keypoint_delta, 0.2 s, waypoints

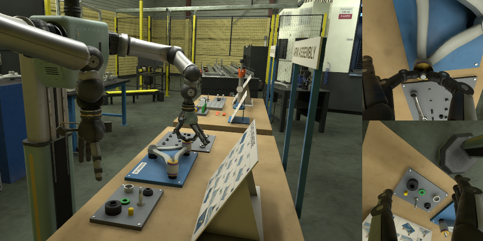R -254 350 813, -1 100 1, -47 -1 88, 126, tips 0 -75 145, 23 74 147, 0 74 147, -23 74 147. L 40 423 1296, 0 100 -2, -91 1 41, 14, tips 0 18 128, 23 -100 132, 0 -14 129, -23 -97 134. Base. Camera 499, 1 24 97, 100 -3 0

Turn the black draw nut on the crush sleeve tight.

R500500501499499499500500499i500500500m500500500r500500500 L500499501513500495488500506t500477484i500506505m500533471r500507505 B501499500
